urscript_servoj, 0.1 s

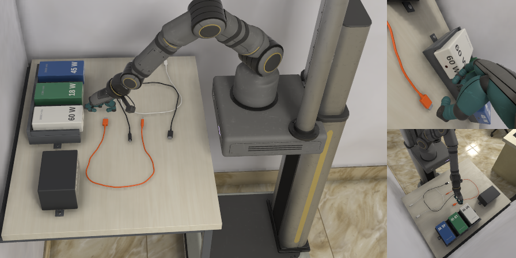R joints -30 41 -31 114 29 -6 -22, 529 -35 71, -1 -31 -95, 100 -4 0, 18, tips 13 18 91, 14 61 91, 5 37 62. Torso joints 575. Base. Camera 413 1276 1281, -10 -71 -70, -99 9 5
servoj([-0.5206, 0.7158, -0.5374, 1.9905, 0.5013, -0.1036, -0.3778])
rq_move(199)
set_thumb([0.013, 0.018, 0.091])
set_index([0.014, 0.061, 0.091])
set_middle([0.005, 0.037, 0.062])
set_torso([0.575])
set_base([0.000, 0.000, 0.0000])

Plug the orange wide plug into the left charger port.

servoj([-0.5094, 0.7204, -0.5267, 1.9902, 0.4976, -0.1120, -0.3767])
rq_move(198)
set_thumb([0.014, 0.018, 0.091])
set_index([0.014, 0.060, 0.092])
set_base([0.000, 0.000, 0.0003])
